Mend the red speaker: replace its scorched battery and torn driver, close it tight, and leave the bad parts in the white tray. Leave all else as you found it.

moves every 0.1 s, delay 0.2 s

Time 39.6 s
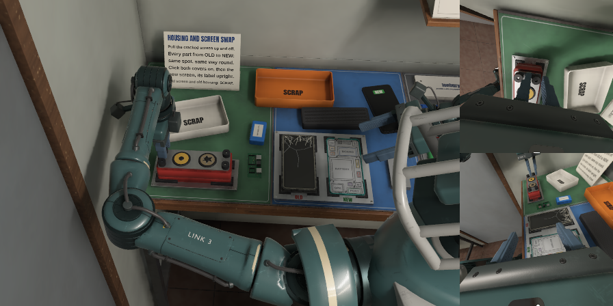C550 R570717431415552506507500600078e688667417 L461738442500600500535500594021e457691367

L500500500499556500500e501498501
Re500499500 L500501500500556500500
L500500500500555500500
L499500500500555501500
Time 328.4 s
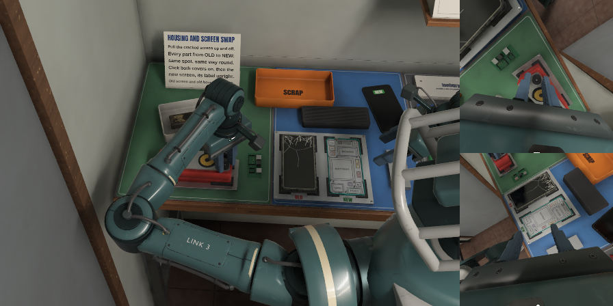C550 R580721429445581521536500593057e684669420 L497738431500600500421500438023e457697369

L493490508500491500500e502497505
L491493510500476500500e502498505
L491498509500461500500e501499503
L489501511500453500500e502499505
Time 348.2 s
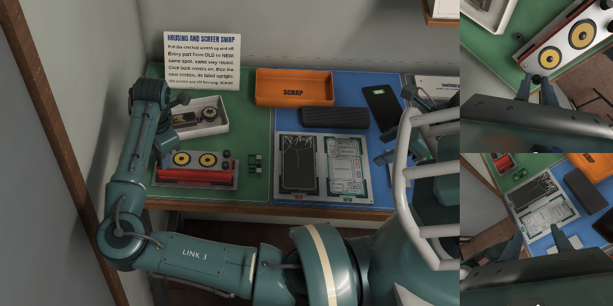C550 R580721429445581521536500593057e684669420 L461738434500600500574500432021e455697360

L500501500500444500500
L500500500500445500500
L500500500500445499500e500497499
L500500500501444499500
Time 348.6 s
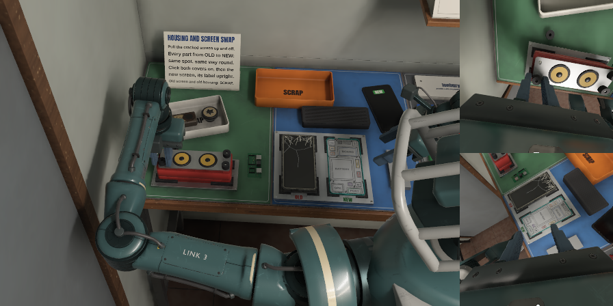C550 R580721429445581521536500593057e684669420 L461738434500600500600500509021e455698361

L500500500501444500500
L500500500500444500500
L500500500500444500500
L500500500500444499500
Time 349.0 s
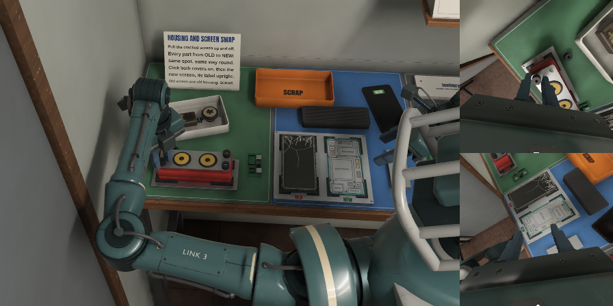C550 R580721429446581521536500593057e684669420 L461738434500600500560500580021e455697360

L500500500500444499500e500498498
L500500500500444500500
L500500500500445500500
L500500500500445500500
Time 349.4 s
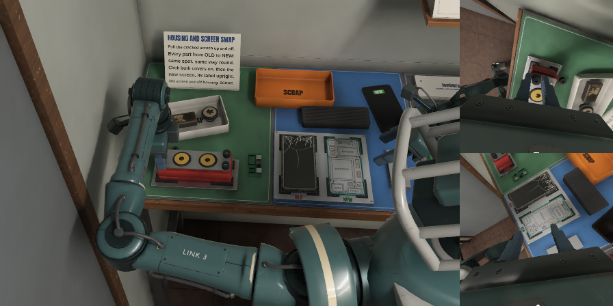C550 R580721429445581521536500593057e684668420 L461738434500600500480500598021e455697360

L500500500500448500500
L500500500501468500500
L500500500500492500490
Re500500499 L500500500500521500500e500496499
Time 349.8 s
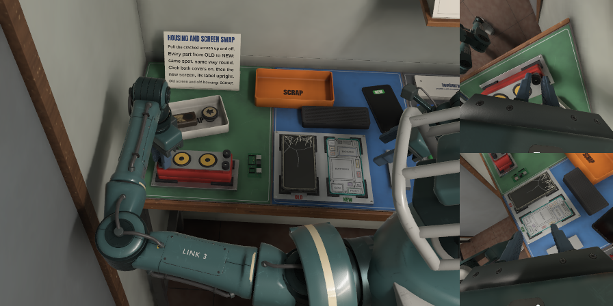C550 R580721429445581521536500593057e684668420 L461738434500600500418500557021e455698360

L500500500500544500500
L500500500500554500500
L500500500500556500500
L500500500500556500500
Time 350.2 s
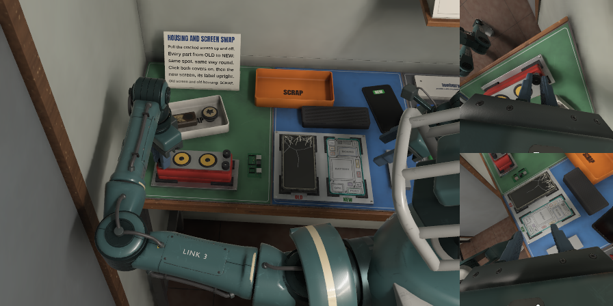C550 R580721429446581521536500593057e684668420 L461738434500600500447500585017e455697360

L500500500500556501490
L500500500500555501500e500499499
L500500500500556500500
L500500500500556500500
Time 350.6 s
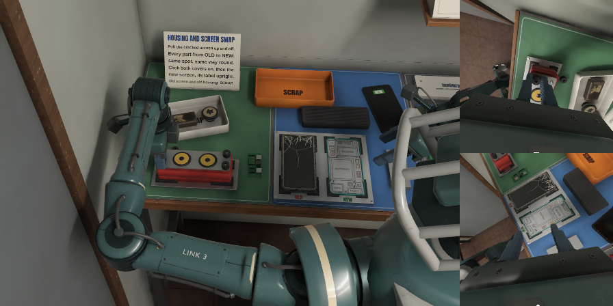C550 R580721429445581521536500593057e684668420 L461738434500600500527500596017e455698360

L500500500500556501500
Re500500499 L500500500500556501500e500498500
L500500500500555501500
L500500500500555501500
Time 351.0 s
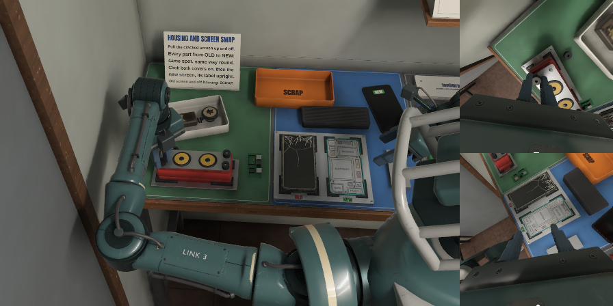C550 R580721429446581521536500593057e684668420 L461738434500600500590500544017e455697360

L500500500500556501500
L500500500500556501500
L500500500500556501500e500499499
Re500504502 L500500500500556501500
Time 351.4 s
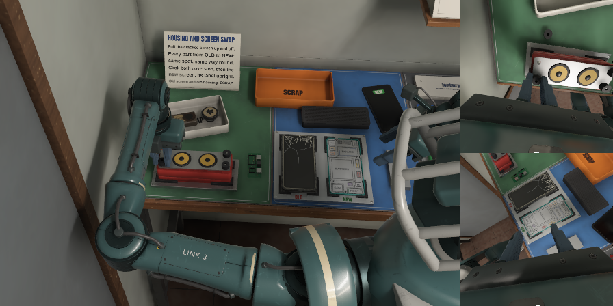C550 R580721429445581521536500593057e684668420 L461738434501600500593499464017e455698360

L499500500500556501500
L499500500500556501500
L500500500501555501500e500497498
L500500500501555501500
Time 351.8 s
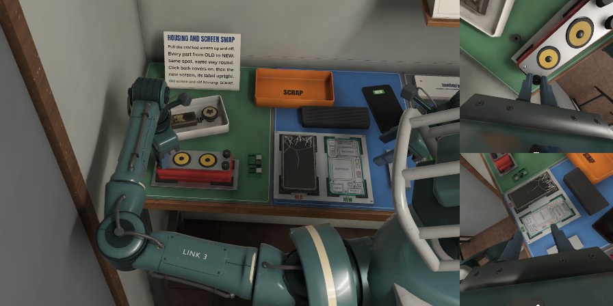C550 R580721429445581521536500593057e684669420 L461738434501600499535499406017e455698361

L500500500501556501500
L500500500500556501500
L500500501500556501500
L500500500501556501500
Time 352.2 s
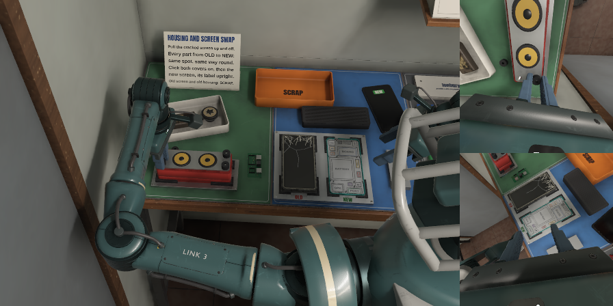C550 R580721429445581521536500593057e684669420 L461738434500600500454500411017e455698361

L500500500501552500500e500498498
L500500500500532500500
L500500501500512500500
hold
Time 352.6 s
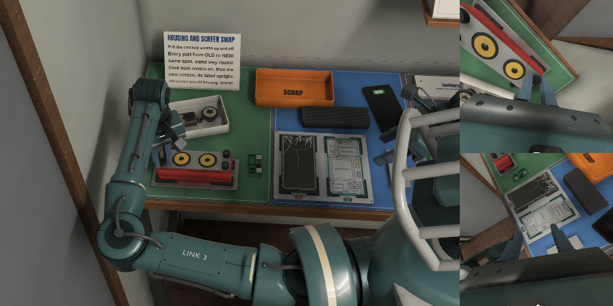C550 R580721429445581521536500593057e684669420 L461738434500600500405500468017e455697360

hold
L500500500501476500510
L500500500501453500505
L500500500500444500500
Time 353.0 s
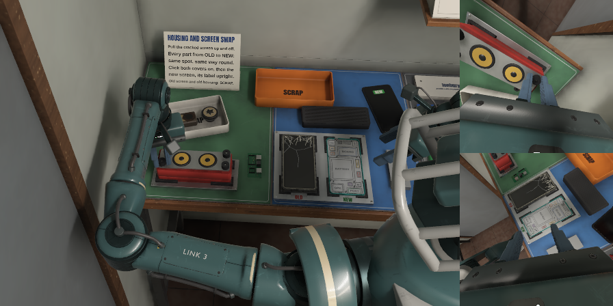C550 R580721429445581521536500593057e684669420 L461738434500600500405500469017e455698360

L500500500500445499500
L500500500500444499500e500499498
L500500500500444500500
L500500500500444500500
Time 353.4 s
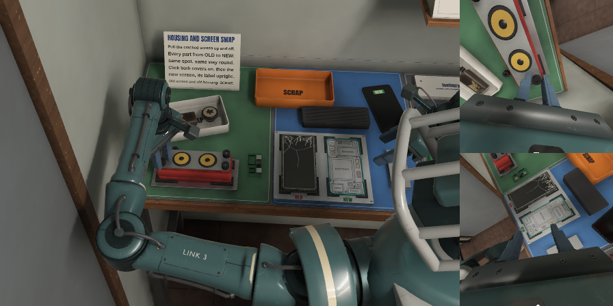C550 R580721429445581521536500593057e684669420 L461738434500600500458500409022e455698360

L500501500500444500500
L499500500500444500500e500498498
L500500500500445499500
L500500500500444499500
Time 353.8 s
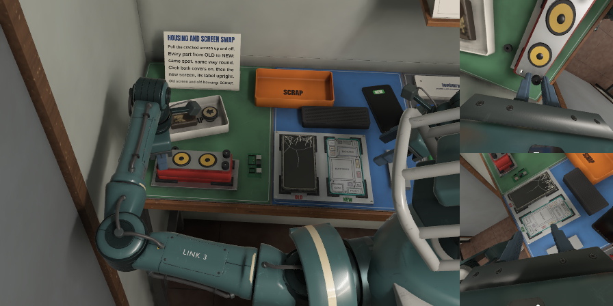C550 R580721429445581521536500593057e684669420 L461738434500600500540500408022e455698360

L500501500500444500500
L500500500500444500500
Re500500499 L500499500500444500500e500497499
L500500500500444500500
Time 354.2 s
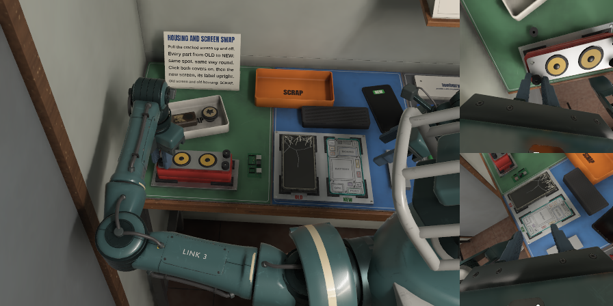C550 R580721429446581521536500593057e684669420 L461738434500600500595500467022e455698361

L500499500501445500500
L500500500501444499500
L500500500500444499500
L500500500500444499500
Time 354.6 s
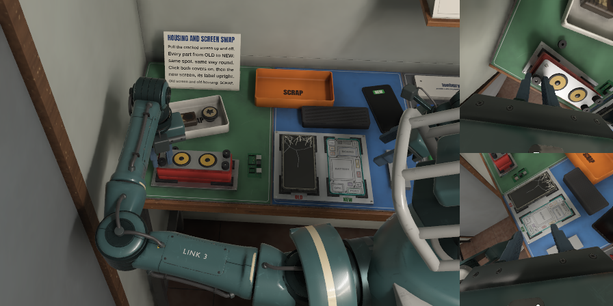C550 R580721429446581521536500593057e684669420 L461738434500600500588500548022e455698360

L500500500500444500500e500498498
L500500500500444500500
L500500500500445500500
L500500500500445500500
